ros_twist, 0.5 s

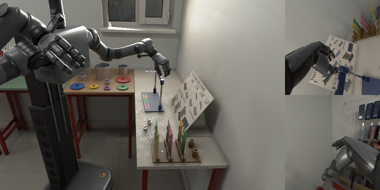R 393 -375 577, 75 10 -65, 45 -80 39, 96, tips 17 -13 122, 29 106 123, 6 107 125, -18 107 121. L 532 334 294, 28 9 -96, -85 49 -20, 32, tips 17 -23 123, 26 -71 125, 6 -70 124, -13 -40 67. Base. Camera 723 -864 772, -23 85 -47, 96 28 3

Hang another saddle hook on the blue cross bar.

right_twist: {linear: {x: 0.000, y: 0.000, z: 0.000}, angular: {x: 0.00, y: 0.00, z: 0.00}}
right_gripper: {position: 0.096}
right_thumb: {thumb_x: 0.000, thumb_y: 0.000, thumb_z: 0.000}
right_index: {index_x: 0.000, index_y: 0.000, index_z: 0.000}
right_middle: {middle_x: 0.000, middle_y: 0.000, middle_z: 0.000}
right_ring: {ring_x: 0.000, ring_y: 0.000, ring_z: 0.000}
left_twist: {linear: {x: -0.017, y: -0.200, z: -0.123}, angular: {x: 0.21, y: 0.08, z: -0.41}}
left_gripper: {position: 0.032}
left_thumb: {thumb_x: 0.000, thumb_y: 0.000, thumb_z: 0.000}
left_index: {index_x: 0.000, index_y: 0.000, index_z: 0.000}
left_middle: {middle_x: 0.000, middle_y: 0.000, middle_z: 0.000}
left_ring: {ring_x: 0.000, ring_y: 0.000, ring_z: 0.000}
cmd_vel: {linear: {x: 0.000, y: 0.000}, angular: {z: 0.000}}
